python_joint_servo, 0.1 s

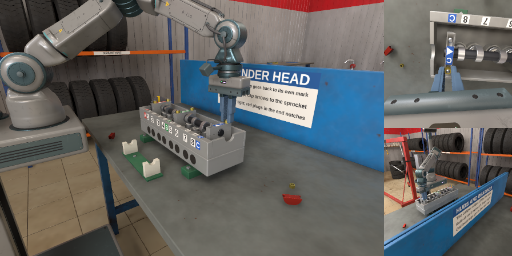R joints 16 51 -45 80 38 64 104, 512 -401 965, 1 0 -100, -17 99 0, 12. Torso joints 544. Base. Camera 78 -841 1156, 54 77 -34, 82 -57 -1
arm.servo_j([0.272, 0.894, -0.785, 1.389, 0.664, 1.123, 1.820])
arm.gripper.move(0.012)
torso.move(0.544)
base.move(0.000, 0.000, 0.000)

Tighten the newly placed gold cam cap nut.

arm.servo_j([0.233, 0.929, -0.865, 1.391, 0.733, 1.152, 2.201])
arm.gripper.move(0.000)
